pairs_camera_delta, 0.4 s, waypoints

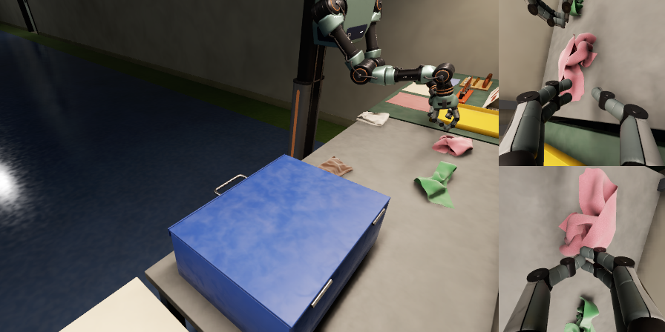R 854 -170 1267, 32 86 40, 79 -1 -61, 0, tips 0 -4 140, 12 5 144, -12 5 144. L 935 -234 1413, -7 91 -41, -56 30 77, 28, tips 0 23 146, 12 -22 147, -12 -22 147. Base. Camera 1458, 0 -84 -54

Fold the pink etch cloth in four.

R: position x=+0 y=+4 z=+2 grip=+33 thumb thumb_x=+0 thumb_y=-22 thumb_z=+5 index index_x=+0 index_y=+18 index_z=+3 middle middle_x=+0 middle_y=+20 middle_z=+3 | L: position x=+0 y=+0 z=+0 rotation rx=-0.1 ry=+0.0 rz=+0.0 grip=-1 thumb thumb_x=+0 thumb_y=+1 thumb_z=+0 index index_x=+0 index_y=+0 index_z=+0 middle middle_x=+0 middle_y=+0 middle_z=+0
